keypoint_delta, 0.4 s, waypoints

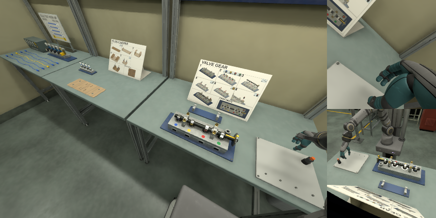R 599 493 263, -1 100 -1, 64 1 76, 32, tips 13 17 104, 20 62 105, 5 62 105. Base. Camera 597, 0 71 71, 100 0 0

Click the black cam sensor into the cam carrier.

R594528463518501488489500515t500500500i500501500m500500500
